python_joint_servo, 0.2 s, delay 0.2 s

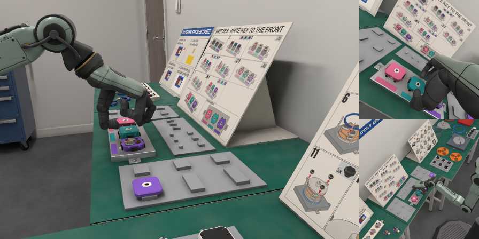R joints -19 -5 115 5 -72 -2, 501 192 833, -1 6 -100, 92 39 2, 25, tips 23 26 129, 22 86 131, 8 53 77, -13 50 68. Torso joints 672. Camera 709 -461 1050, -12 95 -28, 99 12 -3
arm.servo_j([-0.340, -0.087, 2.007, 0.088, -1.259, -0.035])
arm.gripper.move(0.025)
arm.move_thumb(0.023, 0.026, 0.129)
arm.move_index(0.022, 0.086, 0.131)
arm.move_middle(0.008, 0.053, 0.077)
arm.move_ring(-0.013, 0.050, 0.068)
torso.move(0.672)

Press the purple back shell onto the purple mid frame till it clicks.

arm.servo_j([-0.151, -0.048, 2.025, 0.192, -1.345, -0.212])
arm.gripper.move(0.029)
arm.move_thumb(0.022, 0.023, 0.129)
arm.move_index(0.022, 0.090, 0.130)
arm.move_middle(0.008, 0.052, 0.088)
arm.move_ring(-0.013, 0.049, 0.078)
